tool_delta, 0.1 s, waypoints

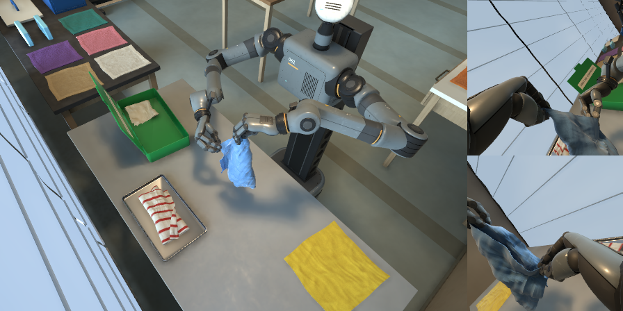R -34 866 699, 72 36 -59, -61 -6 -79, 0, tips 15 42 124, 24 50 125, 6 50 125, -13 48 121. L 39 717 626, -53 85 3, 85 53 -4, 0, tips 12 -43 123, 23 -46 123, 6 -52 127, -13 -48 121. Base. Camera 1106, 2 80 60, 100 -3 0

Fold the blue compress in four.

R503493485497487499500t508539478i498477487m500487493r499500500 L497506503497496494500t511463479i498520489m500516491r500500500 B500500500
